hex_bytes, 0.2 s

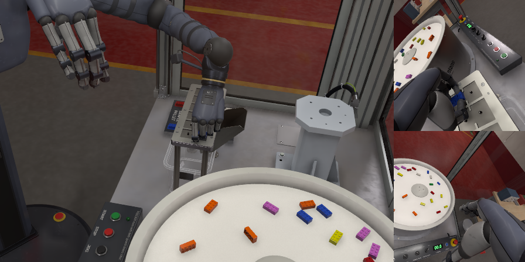R -153 343 586, 0 100 0, 68 0 -73, 96, tips 15 -12 123, 21 106 124, 4 106 125, -13 107 122, -28 104 102. L 48 751 919, -2 100 3, 18 -3 98, 4, tips 19 -33 107, 19 -59 108, 6 -45 62, -10 -43 56, -22 -42 51. Base. Camera 1721, 4 62 78, 100 -6 0

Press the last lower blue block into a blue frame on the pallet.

8008008008008008000008008008008008008008008008008008008008008008008117FC7FD7FB7C0808FFF8087F37F380980E7F4800800800800800800800800800800800800
